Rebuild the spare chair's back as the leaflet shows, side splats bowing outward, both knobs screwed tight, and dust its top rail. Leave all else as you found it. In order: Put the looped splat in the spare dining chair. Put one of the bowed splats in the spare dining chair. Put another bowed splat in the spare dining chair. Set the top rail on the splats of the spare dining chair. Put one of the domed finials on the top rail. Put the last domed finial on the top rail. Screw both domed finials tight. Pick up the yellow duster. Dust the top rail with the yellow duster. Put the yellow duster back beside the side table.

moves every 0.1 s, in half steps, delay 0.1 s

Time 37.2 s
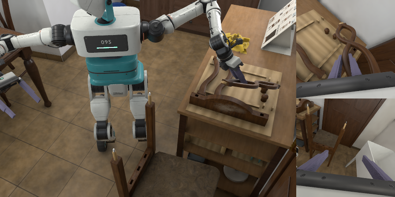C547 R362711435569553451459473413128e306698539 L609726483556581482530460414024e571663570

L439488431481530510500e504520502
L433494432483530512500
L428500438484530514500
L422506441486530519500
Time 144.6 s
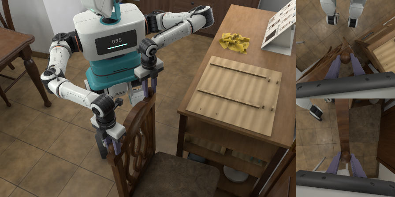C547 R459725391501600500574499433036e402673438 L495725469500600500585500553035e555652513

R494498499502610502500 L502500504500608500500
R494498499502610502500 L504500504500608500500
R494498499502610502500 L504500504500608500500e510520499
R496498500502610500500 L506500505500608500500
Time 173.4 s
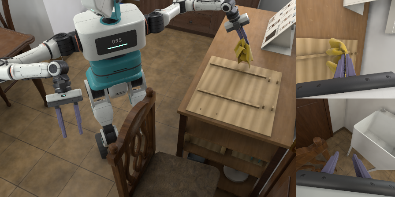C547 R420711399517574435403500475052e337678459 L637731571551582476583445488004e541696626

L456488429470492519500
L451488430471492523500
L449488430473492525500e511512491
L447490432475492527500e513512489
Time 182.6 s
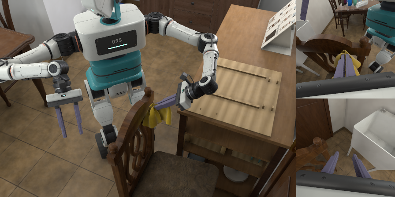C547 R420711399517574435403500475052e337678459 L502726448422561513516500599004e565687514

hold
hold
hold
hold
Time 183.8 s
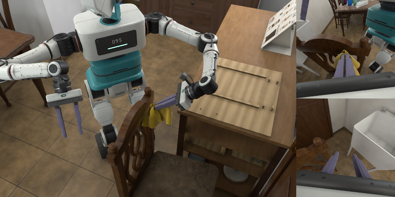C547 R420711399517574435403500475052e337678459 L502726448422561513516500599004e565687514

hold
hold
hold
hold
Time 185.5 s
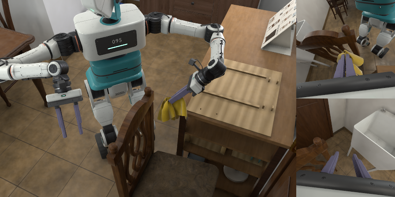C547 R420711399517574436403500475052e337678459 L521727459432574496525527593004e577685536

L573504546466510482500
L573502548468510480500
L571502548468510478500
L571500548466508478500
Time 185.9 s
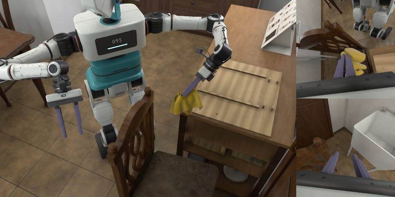C547 R420711399517574436403500475052e337678459 L538728470443579480537547580004e580684558

L571500550468508476500
L571502552471510475500
L571502552473510473500
L573502552475510471500
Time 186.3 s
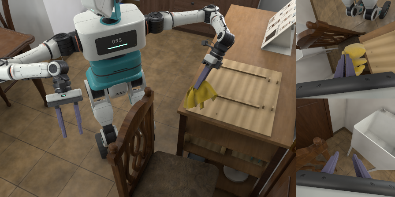C547 R420711399517574436403500475052e337678459 L553728481456582463552557564004e578684580

L571502554477510469500
L570502556479510468500
L572502558482510464500e458502574
L572504558484510462500e456508568
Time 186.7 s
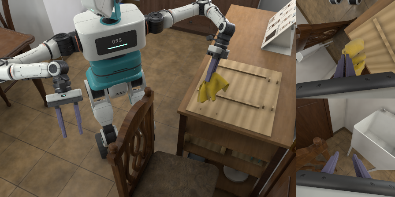C547 R420711399517574436403500475052e337678459 L570728493472582450569553549004e570682599

L570504560488510462500
L570504562492510461500
L569506564496510461500
L569506564500510460500
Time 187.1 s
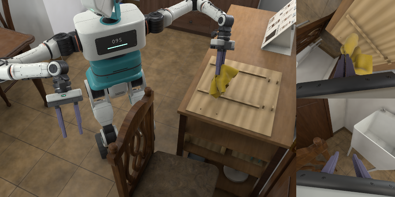C547 R420711399517574436403500475052e337677459 L585729507492582443586535538004e559683613

L571506566502510460500
L569508568506510460500e462508532
L569508570510510461500e467508529
L567506572514510463500e469502525
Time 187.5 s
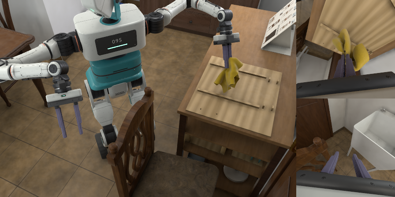C547 R420711399517574435403500475052e337678459 L601731522513582444595506531004e550683621

L564508573518510464500e472496521
L564510573520510464500e476498517
L562508575524510468500e480498514
L562508577525508471500
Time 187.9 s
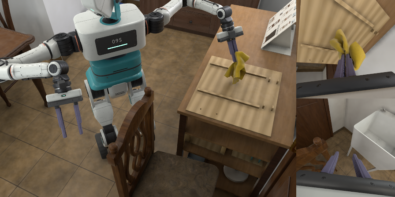C547 R420711399517574436403500475052e337677459 L616732538532582452595476521004e544684626

L560510579529508471500
L556510581531510473500
L552508580533510477500
L549508582534510482500
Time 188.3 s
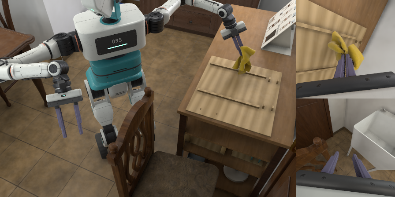C547 R420711399517574436403500475052e337677459 L629735556546582467588453506004e541681627

L545510585538510484500e498486500
L541510587540508486500e502490498
L536508591539508490500
L530510592539510494500
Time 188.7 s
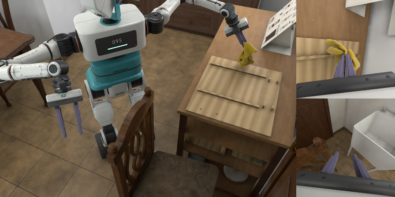C547 R420711399517574435403500475052e337678459 L639737575555583487581444484004e541678627

L524510593539510496500
L520508595540508498500
L515508598540508500500
L511508598540510504500e500484496
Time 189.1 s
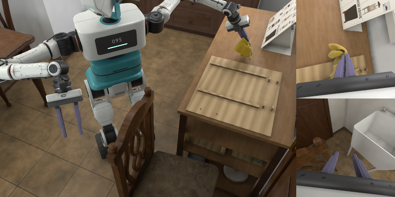C547 R420711399517574436403500475052e337677459 L645739596557582508578450462004e541673626

L507506601540510506500e500486496
L503504601540508506500e500484496
L501504603539508508500e500484496
L499504602539510510500
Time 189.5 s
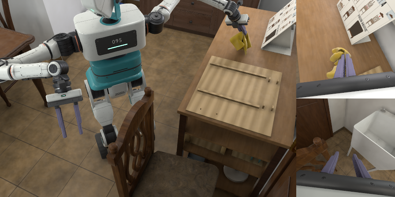C547 R420711399517574435403500475052e337678459 L647740618555579528576468443004e542669625

L495502600539510510500
L494498594535508508500
L496500576527506507500
L496508552519504506500
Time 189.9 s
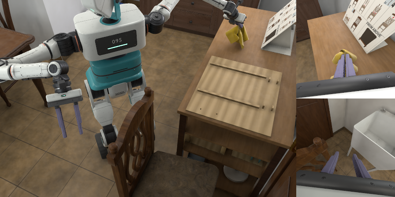C547 R420711399517574435403500475052e337678459 L646741640552572546572492431004e542666624

L497532524510502503500e508514499
L499558506e512528499
L500574500e521532494
L500580498e523532490
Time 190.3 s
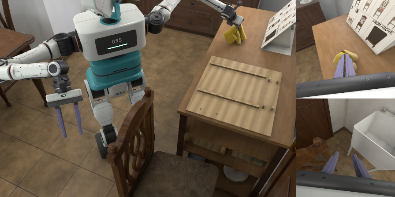C547 R420711399517574436403500475052e337678459 L645748648551569551571500429004e544668624

L500580498e525536489
L500576500e521534488
L500560500e517530490
L498540500
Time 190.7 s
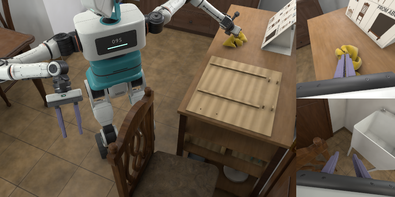C547 R420711399517574436403500475052e337678459 L646766648551569551571500430004e550676621

L498518500
L500504500
hold
hold
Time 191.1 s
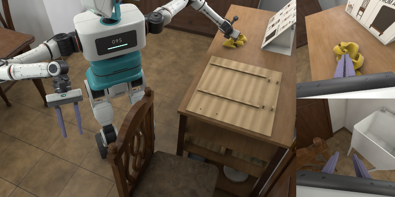C547 R420711399517574435403500475052e337678459 L645771648551569551571500430004e552679620

L500498500500500500540
L498494500500500500540
L496484498500500500540
L496474496500500500540
L495466493500500500537
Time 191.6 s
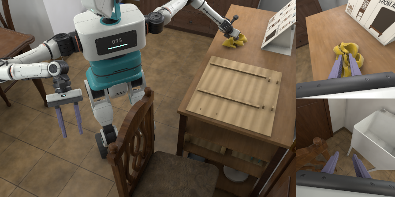C547 R420711399517574435403500475052e337678459 L645768647551569551571500430034e551678621

L493458493
L493454491
L491450491
L485436486e470472515
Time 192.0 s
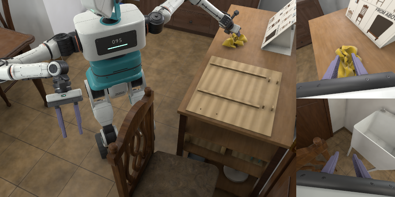C547 R420711399517574435403500475052e337678459 L643759645551569551571500430053e547672622

L482420482e464466516
L480420480e467462510
L482432482e473466505
L487454487e481480504
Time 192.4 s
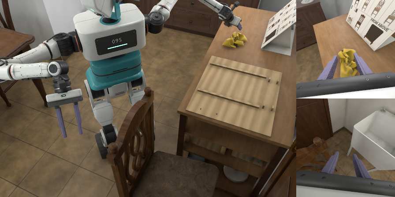C547 R420711399517575436403500475052e337677459 L639742641551569551571500430060e540665625

L493474493e490486501
L498488498e496494500
hold
hold
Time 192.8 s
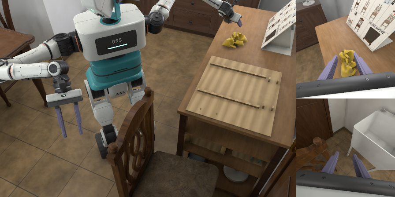C547 R420711399517574435403500475052e337678459 L638737640551569551571500430060e537661626

hold
hold
hold
hold
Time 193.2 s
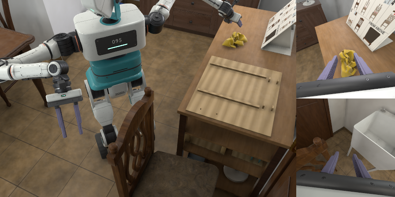C547 R420711399517574435403500475052e337678459 L638737640551569551571500430060e537661626

hold
hold
hold
hold
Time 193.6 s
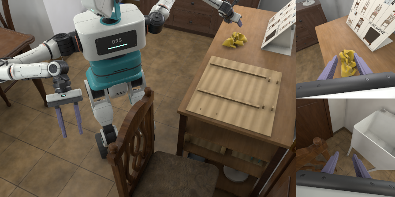C547 R420711399517574435403500475052e337678459 L638737640551569551571500430060e537661626

done
